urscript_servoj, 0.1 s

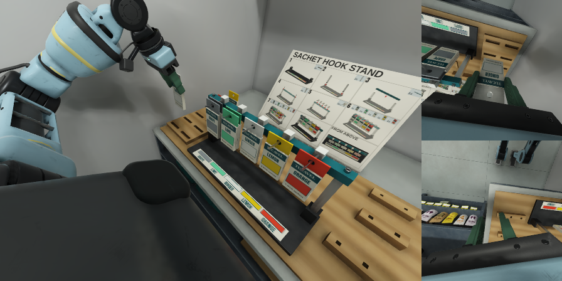R joints 120 38 -61 120 -73 115 -114, 392 -163 1069, 0 0 -100, -34 94 0, 32. L joints 143 96 -83 114 93 -98 18, 400 525 1082, 39 1 -92, 0 100 1, 54. Torso joints 387. Base. Head 51 41. Camera 173 66 1297, 47 58 -66, 78 -63 0
servoj([2.0884, 0.6612, -1.0594, 2.0972, -1.2743, 2.0070, -1.9847]) # right
rq_move(180) # right
servoj([2.4926, 1.6791, -1.4545, 1.9828, 1.6183, -1.7058, 0.3071]) # left
rq_move(130) # left
set_torso([0.387])
set_base([0.000, 0.000, 0.0000])
set_head([0.8951, 0.7235])

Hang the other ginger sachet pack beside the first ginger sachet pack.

servoj([2.0883, 0.6609, -1.0599, 2.0964, -1.2755, 2.0073, -1.9856]) # right
servoj([2.4802, 1.6797, -1.4207, 2.1333, 1.6595, -1.7185, 0.4592]) # left
rq_move(153) # left
set_base([0.000, 0.000, -0.0001])
set_head([0.8937, 0.7236])
